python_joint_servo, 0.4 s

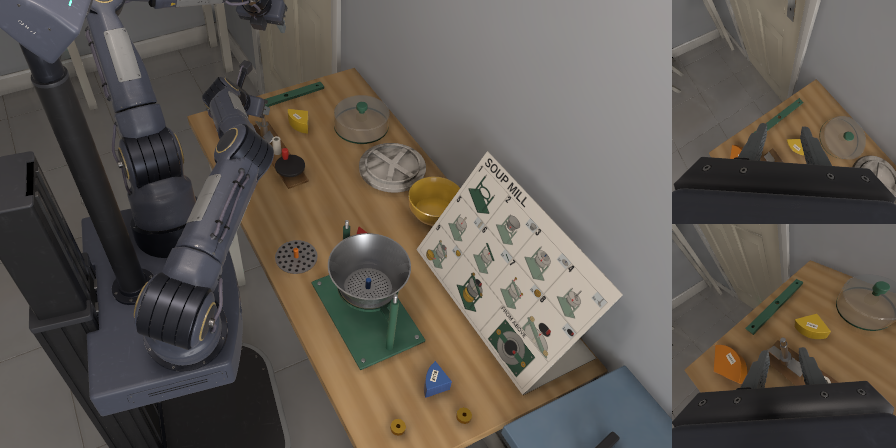R joints -58 95 41 43 87 -44 60, 335 504 120, 44 56 -70, 79 -61 1, 42. L joints 101 23 88 95 107 -60 60, 407 587 306, 30 49 -82, 85 -53 0, 48. Torso joints 538. Base. Camera 152 -863 1225, 19 63 -76, 96 -28 0
right.servo_j([-1.004, 1.655, 0.714, 0.756, 1.523, -0.764, 1.045])
right.gripper.move(0.042)
left.servo_j([1.771, 0.398, 1.540, 1.660, 1.863, -1.054, 1.047])
left.gripper.move(0.048)
torso.move(0.538)
base.move(0.000, 0.000, 0.000)

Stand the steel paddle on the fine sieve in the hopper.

right.servo_j([-1.052, 1.780, 0.756, 0.524, 1.575, -0.749, 0.897])
